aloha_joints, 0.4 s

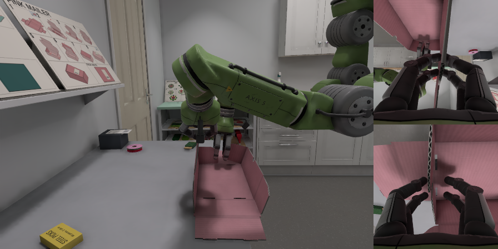R joints -9 -3 49 65 45 -129 -35, 544 -128 907, 14 0 -99, -1 100 0, 33, tips 18 -24 147, 18 25 147, -18 24 147, -18 -25 147. L joints 9 26 32 55 113 -146 -111, 604 91 1055, -1 -77 -64, 100 -2 2, 0, tips 18 18 143, 18 5 141, -18 2 141, -18 15 144. Torso joints 754. Base. Camera 587 725 1215, 9 -97 -22, -100 -8 -4
[0.162, 0.456, 0.558, 0.957, 1.967, -2.543, -1.929, 0.00, 0.018, 0.018, 0.143, 0.018, 0.005, 0.141, -0.018, 0.002, 0.141, -0.018, 0.015, 0.144, -0.160, -0.061, 0.859, 1.138, 0.792, -2.258, -0.616, 0.26, 0.018, -0.024, 0.147, 0.018, 0.025, 0.147, -0.018, 0.024, 0.147, -0.018, -0.025, 0.147, 0.754, 0.000, 0.000, 0.000]

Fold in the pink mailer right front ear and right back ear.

[0.161, 0.462, 0.546, 0.945, 1.958, -2.543, -1.931, 0.00, 0.019, 0.003, 0.137, 0.018, 0.024, 0.127, -0.018, 0.023, 0.127, -0.018, -0.011, 0.131, -0.178, -0.055, 0.859, 1.129, 0.788, -2.256, -0.600, 0.13, 0.018, -0.014, 0.147, 0.018, 0.017, 0.147, -0.018, 0.017, 0.147, -0.018, -0.017, 0.147, 0.754, 0.000, 0.000, 0.000]
